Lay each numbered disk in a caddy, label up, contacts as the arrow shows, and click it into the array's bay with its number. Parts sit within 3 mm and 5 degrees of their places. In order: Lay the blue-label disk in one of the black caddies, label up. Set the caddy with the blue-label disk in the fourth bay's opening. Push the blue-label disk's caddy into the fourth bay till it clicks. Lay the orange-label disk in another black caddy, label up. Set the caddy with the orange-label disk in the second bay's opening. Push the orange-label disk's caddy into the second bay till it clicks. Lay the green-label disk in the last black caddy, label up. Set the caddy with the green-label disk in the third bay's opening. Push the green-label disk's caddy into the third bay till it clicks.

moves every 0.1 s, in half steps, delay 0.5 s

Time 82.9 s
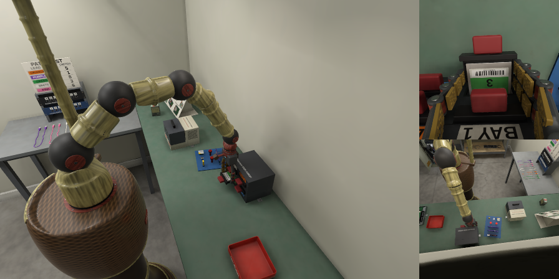C537 R520741486500600500462500592075e467588449

R497494497
R493478496502500499500
R485462494504498495467
R469462485504492493500
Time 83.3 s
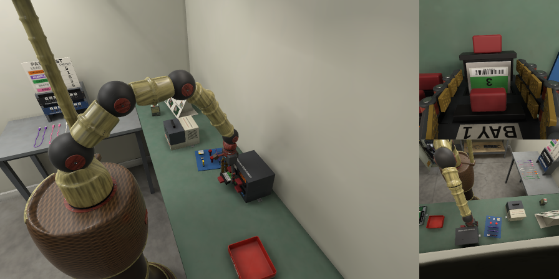C537 R520741486500600500462500592088e467588449

R452476478504486493500
R443490473505482491500
R445498474505480491500
R461516483504484493500
R487530494502488494500
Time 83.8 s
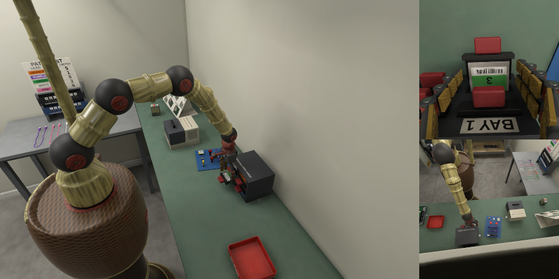C537 R516736484504600502458499591087e464581448

R508526500501492498500
R521510508
R532500511
R543496517
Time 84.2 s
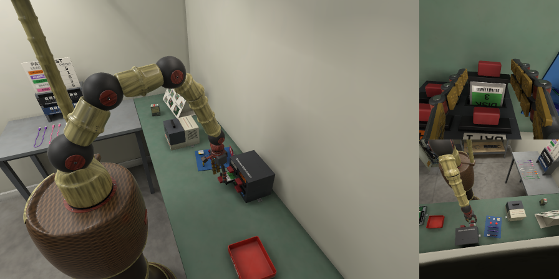C537 R506737480510599507447500585059e460575446

R547496518
R545496517
R538496513
R528496510
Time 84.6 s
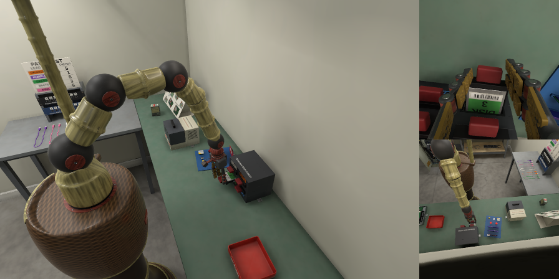C537 R511741481510599507445500583055e462580447

R521496506
R521494506
R528494510
R533494514
